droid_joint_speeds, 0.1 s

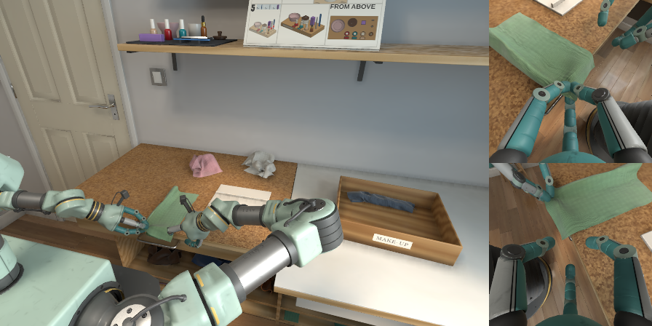R joints 103 46 -118 124 -117 27 -45, 468 -50 34, 28 69 -67, 68 -64 -37, 55, tips 0 -36 146, 31 18 146, -31 18 146. L joints 80 57 -93 133 -142 46 -33, 469 98 24, 47 -63 -63, -48 -77 41, 0, tips 0 6 147, 6 -3 148, -9 -6 149. Torso joints 216. Base. Camera -141 -421 666, 85 22 -47, 25 -97 1

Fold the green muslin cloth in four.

[0.00, 0.00, 0.00, 0.00, 0.00, 0.00, 0.00, 0.61, 0.000, 0.000, 0.000, 0.000, 0.000, 0.000, 0.000, 0.000, 0.000, 0.24, -0.15, 0.11, 0.06, 0.07, 0.52, 0.34, 0.97, 0.000, 0.000, 0.000, 0.000, 0.000, 0.000, 0.000, 0.000, 0.000, -0.001, 0.000, 0.000, 0.00]
